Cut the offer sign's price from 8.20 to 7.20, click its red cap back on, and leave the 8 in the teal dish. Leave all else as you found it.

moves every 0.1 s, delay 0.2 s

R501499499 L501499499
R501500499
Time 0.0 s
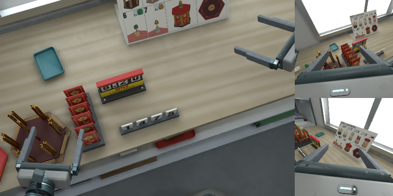C570 R579754399425537555560503580128e668802343 L438760323505542591600499495128e420778192

Re500500497 L501500499e501500500
Re500499494 Le503499499
Re500498490 Le506499498
Re500497487 Le508498497
Re500496484 Le509496497
Re501494482 Le511495496
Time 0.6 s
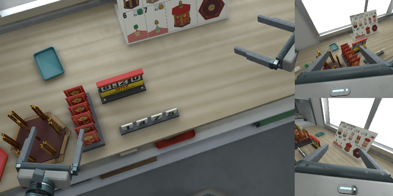C570 R579754399425537554560503580128e668801340 L438760323505542591600499495128e422778192

Re501493480 Le512494495
Re501492478 Le513493494
Re501491477 Le514492494
Re500490477 Le514491494
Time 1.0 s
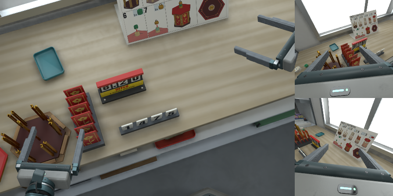C570 R579754399425537554560503580128e669799334 L438760323506542591600499495128e426776190

Re500489478 Le514490494
Re500489479 Le513490494
Re500490481 Le512490495
Re500491484 L501498499e510491496
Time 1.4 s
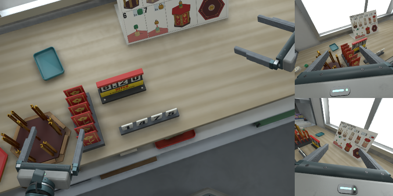C570 R579754399425537554560503580128e669796327 L438760323506542591600499495128e430773188

Re499492487 Le508493497
R501498499
Re499495495 Le503496499
hold
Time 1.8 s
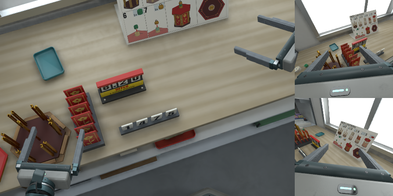C570 R579754399425537554560503580128e669793322 L438760323506542591600499495128e433771186

hold
hold
hold
R491501498500497499460 L501501505498503501460
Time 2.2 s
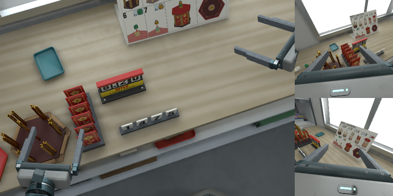C570 R579754399425537554560503580128e669792322 L438760323505542591600499495128e434770186

R480503496500494497460 L502503511496506502460
R463507493499490494460 L503507520493511504460
R450511491499486491460 L503509527490515505460
R440512489499483489467 L502512531488518506460
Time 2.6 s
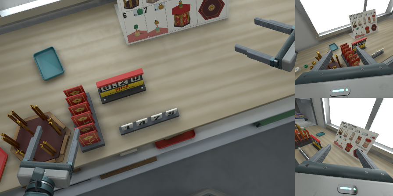C570 R575755398423538552557502582086e667791325 L438760325508544589600500491087e430767189

R435513488499481488500 L501512532487519506483e473478555
R432514487499481488500 L502513533487520507500e482490564
R431514486499480488500 L503512533487521507500e488497571
R431514485499480487500 L504512534487522507500
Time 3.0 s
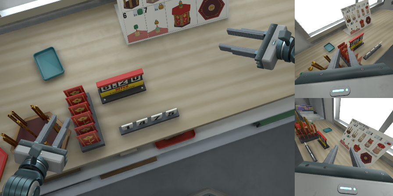C570 R556759395421548537541498591050e656787338 L438765335521556580596503472030e420758205

R431514486499479487500e440480536 L503512534486522507500
R431514486499479487500e437478533 L503511534486521507500
R431514486498479487500e434477530 L502511533487520507500
R432514486498480487500 L503509530488518506500
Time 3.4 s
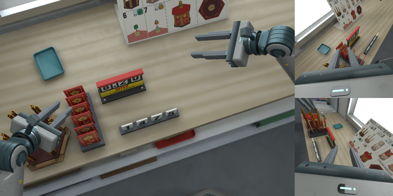C570 R533764391422560519519494598050e638781349 L439770346534569564586504449030e418757229

R433513486499480487500 L502508525490516506500
R433513486499480488500 L502505519492512505500
R434513486499480488500 L501504514494509504500
R440515487499481489500e432468509 L501502508
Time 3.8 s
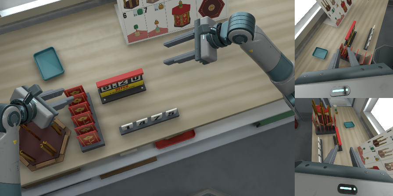C570 R511769387429571500496495600050e617772358 L439773356541579546574501433030e420754249

R447516488499483489500
R461519490500487491500
R473519491500490493500
R487514494
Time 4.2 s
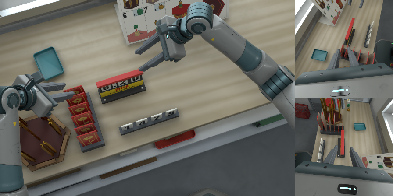C570 R491775383441579485474499597050e596762360 L439774359542582540570500428030e421752254

R495507497500497499500
hold
hold
hold
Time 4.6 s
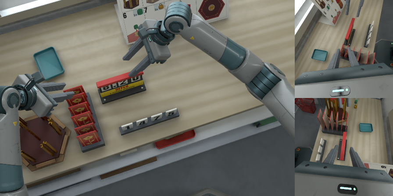C570 R486779381446582481468500595050e592760360 L439774359541582540570500428030e421752254

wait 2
R502498499 L502498499
L503497499
R503498499
hold
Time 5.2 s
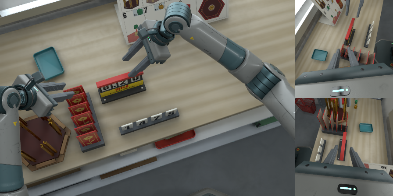C570 R486779381445582481468500595050e592760360 L439774359541582540570500428030e421752254

hold
hold
R497507497
R492516495
R486527493
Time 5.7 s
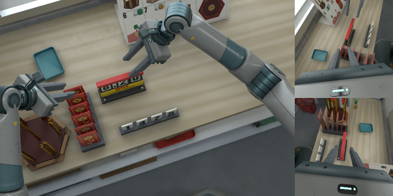C570 R486779381445582481468500595050e592761360 L439774359541582540570500428030e421752254

R482533493
R481535492
R481534492
R485529493e485509488
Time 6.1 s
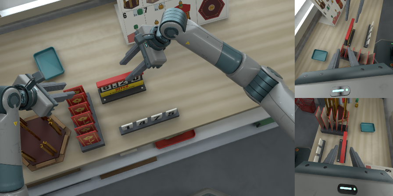C570 R482788379446582481467500595050e589764356 L439774359541582540570500428030e421752254

R488523494e486507490
R493514496501500500500
hold
hold
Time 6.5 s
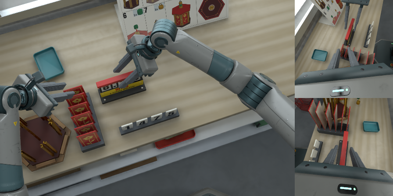C570 R476797377446582481467500595050e586767353 L439774359541582540570500428030e421752254

hold
R501499500500500500500
hold
hold
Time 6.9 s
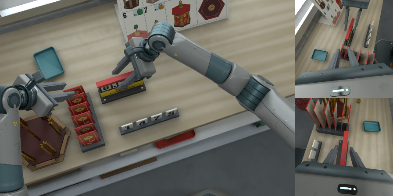C570 R476799377446582482467500595050e586767353 L439774359541582540570500428030e421752254

hold
R502498499500500500460
R502498499500500500460
R502498499500500500462
hold
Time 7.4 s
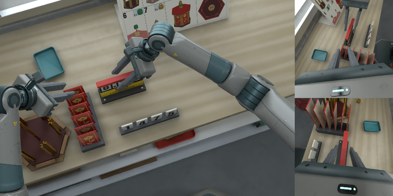C570 R476798377446582481467500595023e586767353 L439774359541582540570500428030e421752254

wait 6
R502495499
R502491499
R502487499
R502482499
R502483499
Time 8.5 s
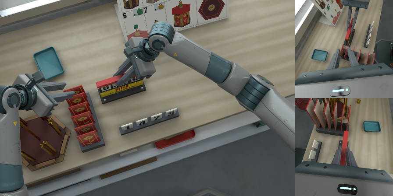C570 R476797377446582481467500595018e586766353 L439774359541582540570500428030e421752254

R501483500 L501499499
R501487500
hold
hold
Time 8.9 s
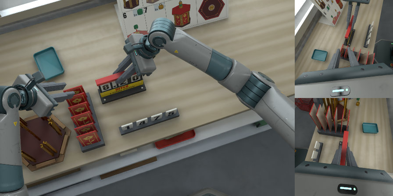C570 R476792377446582482467500595018e585764355 L439774359541582540570500428030e421752254

hold
hold
R503488500500503500500 L509501504499504501500
R507479502500506500500 L518503509498508503500
R522478508500511500500e516503505 L531507516497513505500
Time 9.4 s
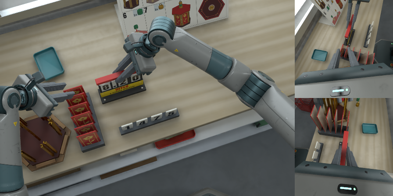C570 R476791377446582481467500595018e585763355 L439774359541582540570500428030e421752254

R540485515500514500500e532512505 L540509521496517506500
R556492521500516501500e546519504 L546511525496520507500
R563495524500517501500e552519504 L548512526496521508500
R564495524500517501500e552516503 L544515523496520507500
